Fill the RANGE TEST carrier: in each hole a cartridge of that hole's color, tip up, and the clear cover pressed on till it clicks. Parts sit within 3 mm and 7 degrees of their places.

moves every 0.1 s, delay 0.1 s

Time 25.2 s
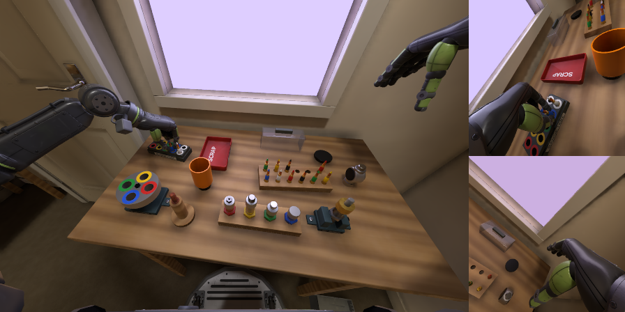C545 R591536336500600500500500600096t515488623i521606624m504606625r487607622l472604602e627535265 L447589351501600501420502439001t515465624i516443626m507456568r490459561l479460555e380557280

hold
Lt500496499i500504499
L500499499t500499500i500501500
Lt500502500i500498500
Lt500504500i499496500
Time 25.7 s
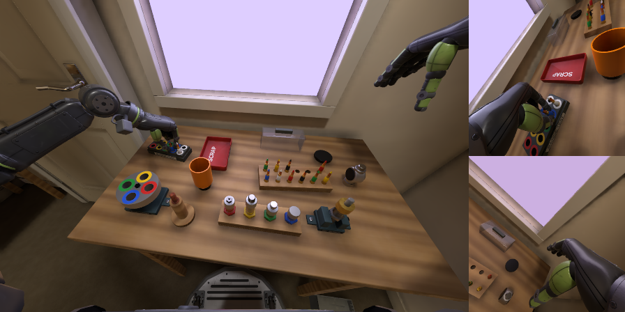C545 R591536336500600500500500600096t515488623i521606624m504606625r487607622l472604602e627535265 L447589351501600501420502439002t514466625i516442626m507456568r490459561l479460555e380557280

L500495499t500506500i499493499m500500501r500500501l500500501
L500488499m500501503r500500502l500500502
L500481500t501502500i500497500m500501504l501501503
L500475499r500500502
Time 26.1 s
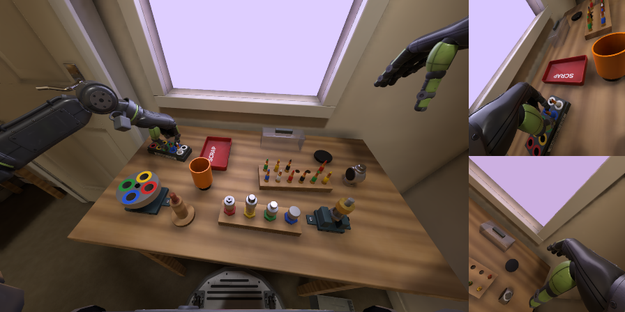C545 R591536336500600500500500600096t515488623i521606624m504606625r487607622l472604602e627535265 L447585351501600501420502439010t514471625i515435626m507457571r490459563l479460557e380555281

L506474497i500501500m499500502r500500502l500501502
L516476494500499500500m499500502l500500502
L527479490500497500500r499500502
L538483485500496500500
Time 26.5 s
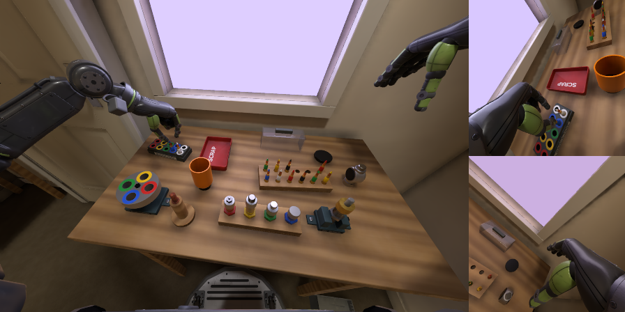C545 R591536336500600500500500600096t515488623i521606624m504606625r487607622l472604602e628535265 L452576349501600501421502438009t515471625i515436626m506457573r490459564l479461559e382553283

L544486483500496500500m500499501r500501501
L547489482499496500500r500501501
L548491482499496500500
L548493482500496500500
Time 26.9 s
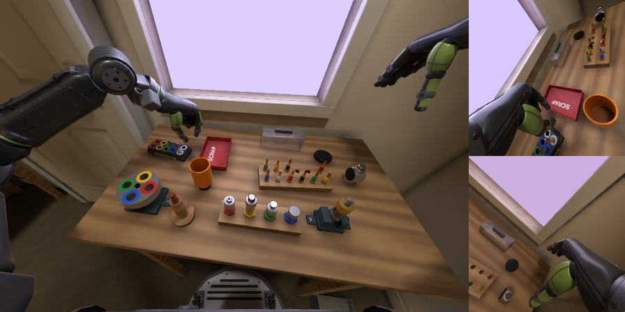C545 R591536336500600500500500600096t515488623i521606624m504606625r487607622l472604602e627535265 L472570342501600501425501434009t515471625i515436626m506456574r490460566l479461560e388549291

L548494481500496500500
L547495481500496500500
L547497482500496500500
L547498482500496500500
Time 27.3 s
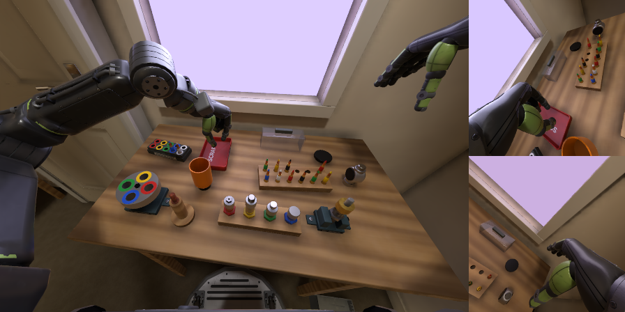C545 R591536336500600500500500600096t515488623i521606624m504606625r487607622l472604602e627535265 L495568334500600501430501429009t515471625i515436626m506456574r490460566l479461560e405543304

L548499481500496500500
L548500481500495500500
L547502482500495500500
L545505483500496500500
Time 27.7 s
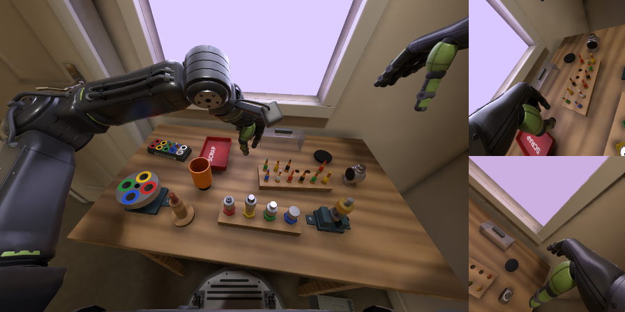C545 R591536336500600500500500600096t515488623i521606624m504606625r487607622l472604602e627535265 L514569327500600500434500424009t515471625i515436626m506456574r490460566l479461560e420539310

L541508483500497500500
L534511486500497499500
L523512490500498499500
L511512495500499500500
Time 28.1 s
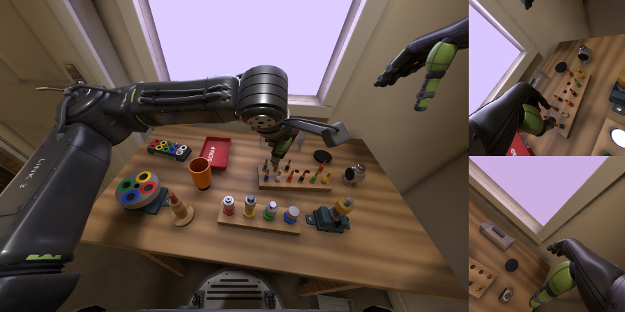C545 R590536336500600500500500600096t515488623i521606624m504606625r487607622l472604602e627535266 L532574320500600500438500421009t515471625i515436626m506456574r490460566l479461560e441538314

L503509497
L500504499
hold
L499499499
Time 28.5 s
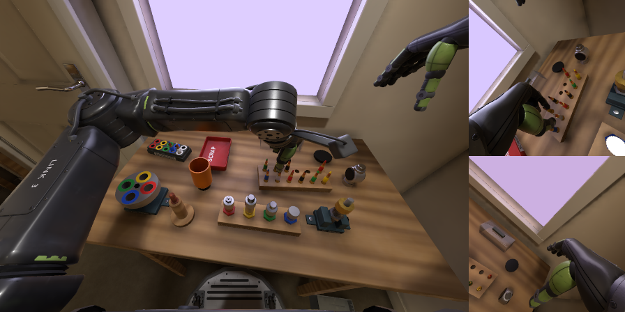C545 R590536336500600500500500600096t515488623i521606624m504606625r487607622l472604602e627535266 L533577320499600500439500421009t515471625i515436626m506456574r490460566l479461560e442540314

hold
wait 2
Le499488498
Le498475495
Le498470493
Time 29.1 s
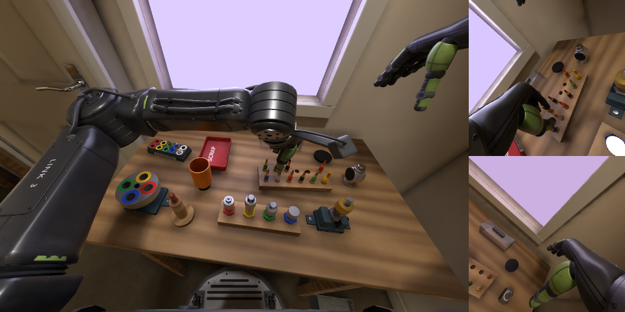C545 R590536336500600500500500600096t515488623i521606624m504606625r487607622l472604602e627535265 L533577320499600500439500421009t515471625i515436626m506456574r490460566l479461560e442535313

Le498472492
Le499478493
hold
hold
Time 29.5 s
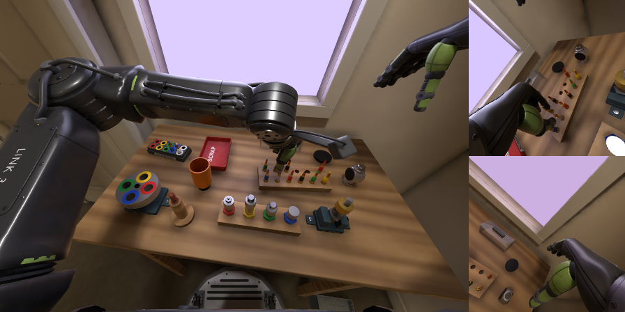C545 R590536336500600500500500600096t515488623i521606624m504606625r487607622l472604602e627535265 L533577320499600500439500421009t515471625i515436626m506456574r490460566l479461560e441526311

hold
L499501499
L499507499
L499515499
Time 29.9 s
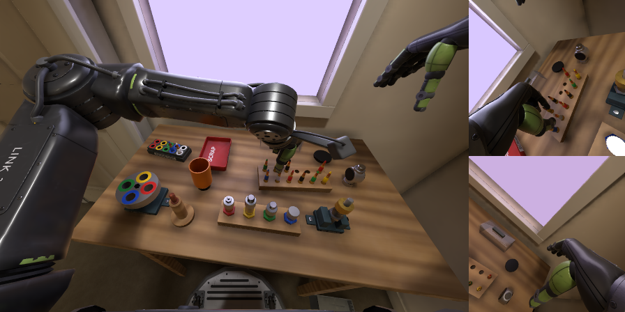C545 R590536336500600500500500600096t515488623i521606624m504606625r487607622l472604602e627535265 L533578320499600500439500421009t515471625i515436626m506456574r490460566l479461560e441527311

L499522499
L499524499
L499518499
L499511499t500494500i501506500
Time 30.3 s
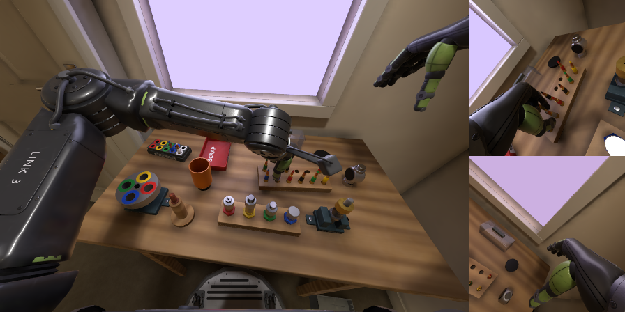C545 R590536336500600500500500600096t515488623i521606624m504606625r487607622l472604602e627535265 L533587320499600500439499421009t515471625i515436626m506456574r490460566l479461560e441531312

L499504498
L499501499i501506500
Lt500495500i501506500
Lt500499499i500502499
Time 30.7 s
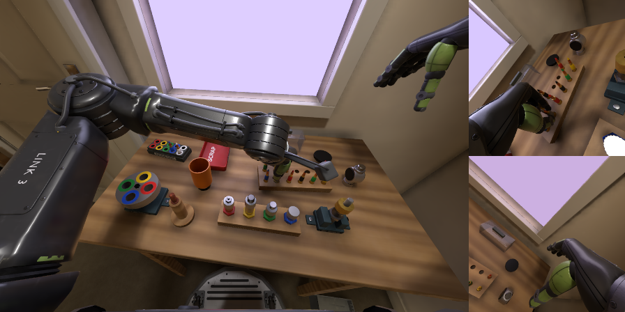C545 R590536336500600500500500600096t515488623i521606624m504606625r487607622l472604602e627535265 L533589320499600500439500421002t515466625i516441626m506456574r490460566l479461560e441533313

Lt500495498i500505498m500500498r500500498l500500499
Lm500500497r500500497l500500497
L499496499t500494499i501506499
L499489499m500500497r500500497
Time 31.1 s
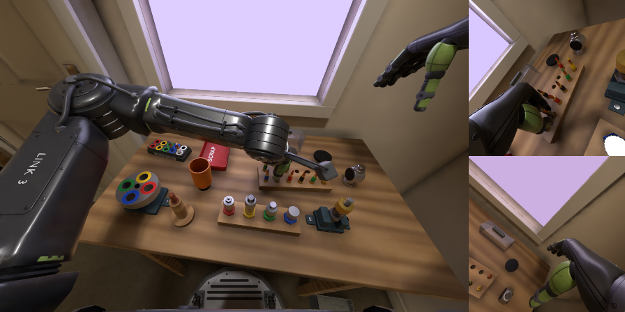C545 R590536336500600500500500600096t515488623i521606624m504606625r487607622l472604602e627535265 L533589320499600500439499421001t515465624i516442626m506456572r490460564l478461557e441533313

L499479499m500500497r500499498l501499498
L500470499
L498466500
L494469501500502500500
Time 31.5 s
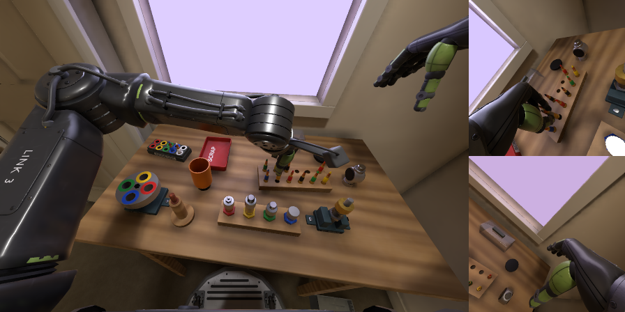C545 R590536336500600500500500600096t515488623i521606624m504606625r487607622l472604602e627535265 L533578320499600500439500421001t515465625i516443626m506456569r490459562l479460556e441527311

L487475505500505499500e484490495
L474482511500510499500
L463486516500514499500
L455491518500516500500
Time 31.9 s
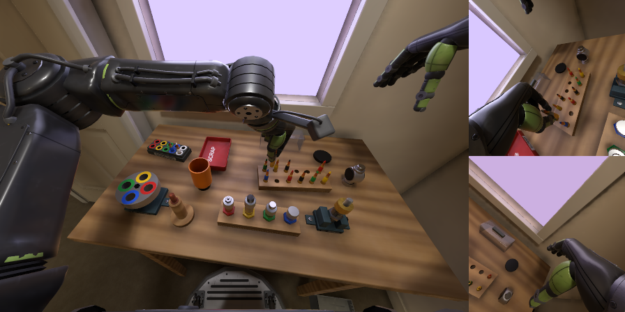C545 R590537336500600500500500600096t515488623i521606624m504606625r487607622l472604602e627535266 L525570323500600500430500428001t515465625i516443626m506456569r490459562l479460555e432526310

L453495519500517500500
L453498520500518500500
L454499520500519500500
L454500520501519499500
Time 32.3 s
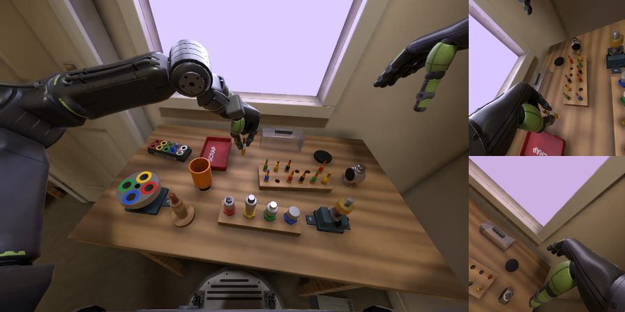C545 R590536336500600500500500600096t515488623i521606624m504606625r487607622l472604602e627535265 L505568332500600500414500449001t515465625i516443626m506456569r490459562l479460555e412534306

L453502520501518499500e473517487
L453503520500518500500
L453504520500518500500
L454506520501518500500
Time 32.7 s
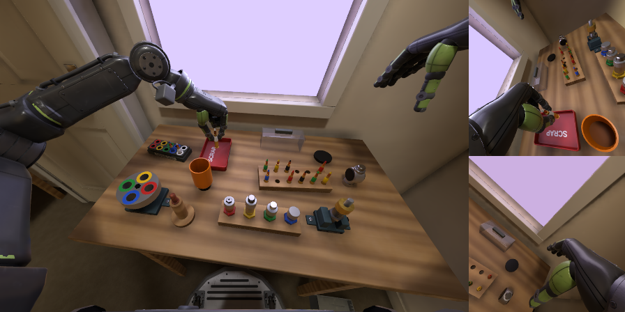C545 R591537336500600500500500600096t515488623i521606624m504606625r487607622l472604602e627535265 L485570342502600500404501474001t515465625i516443626m506456569r490459562l479460555e400543300

L453508520501519500500
L454510519501519500500
L457512518501517500500
L465515515500514500500e502504501
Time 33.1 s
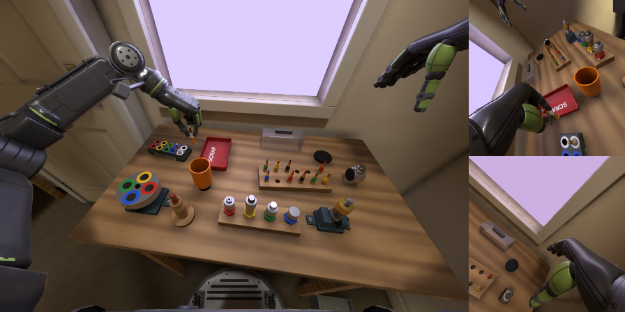C545 R591537336500600500500500600096t515488623i521606624m504606625r487607622l472604602e627535265 L465574350502600500400502501001t515465625i516443626m506456569r490459562l479460555e397549298

L475517510500510500500
L487516505501505501500
L496513501
hold
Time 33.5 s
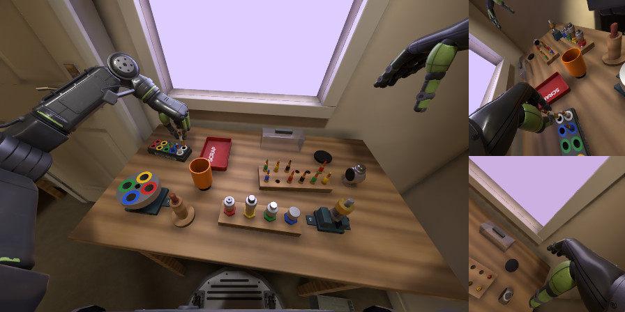C545 R591537336500600500500500600096t515488623i521606624m504606625r487607622l472604602e628535265 L456582355502600500401502513001t515465625i516443626m506456569r490459562l479460555e397552298

Lt501494498m500500499r500499499
hold
L499499499
hold
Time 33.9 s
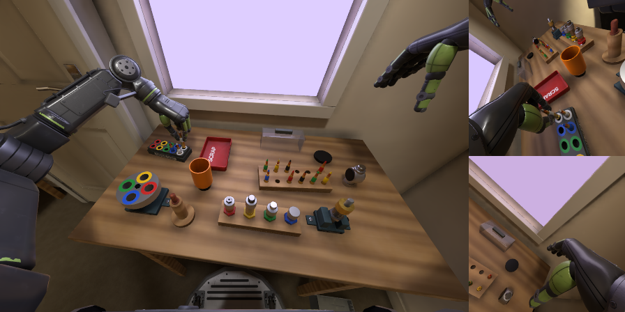C545 R591537336500600500500500600096t515488623i521606624m504606625r487607622l472604602e627535265 L456582355502600500401502513001t515465624i516443626m506456568r490458561l479460555e397553298

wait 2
L499499499
L498500499
L498501499
L499502499
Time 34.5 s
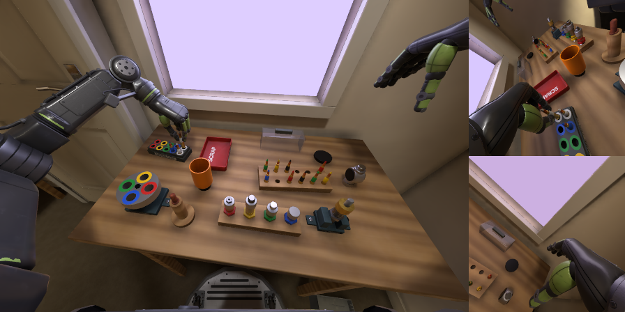C545 R591537336500600500500500600096t515488623i521606624m504606625r487607622l472604602e627535265 L456583355502600500401502513001t515465624i516443626m506456568r490458561l479460555e396553298

L500502499
L500502500
L500503500
L499504499
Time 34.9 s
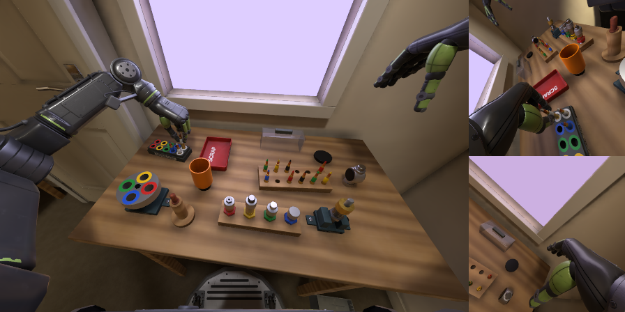C545 R591537336500600500500500600096t515488623i521606624m504606625r487607622l472604602e627535265 L456584355502600500401502513001t515465624i516443626m506456568r490458561l479460555e397553298

L499504498
L499504499
L499504499
L500504499
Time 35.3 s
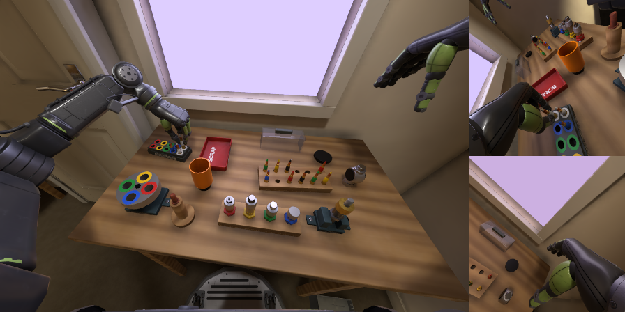C545 R591537336500600500500500600096t515488623i521606624m504606625r487607622l472604602e627535265 L456586355502600500401502513001t515465624i516443626m506456568r490458561l479460555e396555298

L500504499
L499504499
L499504499
L499504499
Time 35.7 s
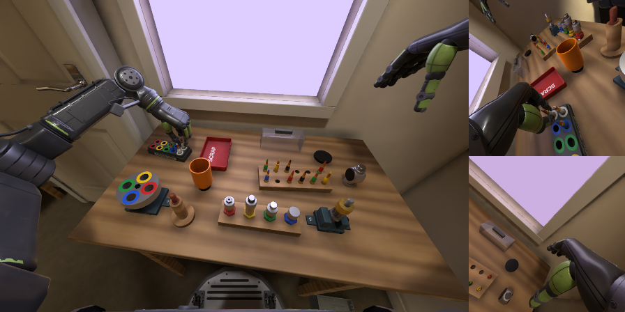C545 R591537336500600500500500600096t515488623i521606624m504606625r487607622l472604602e627535265 L456588355502600500401502513001t515465624i516443626m506456568r490458561l479460555e396556298

hold
L500500499
hold
hold
Lt500495499i500505498
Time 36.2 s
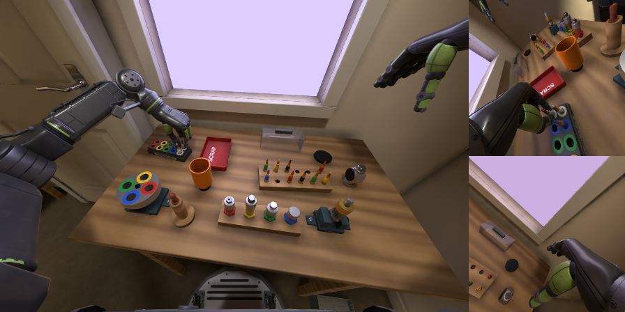C545 R591537336500600500500500600096t515488623i521606624m504606625r487607622l472604602e627535265 L456589355502600500401502513001t515465624i516443626m506456568r490458561l479460555e396556298

Lt500498499i500502499
L499500499t500501500i500499500
Lt500503500i500497500
L499498499t500505500i500495500
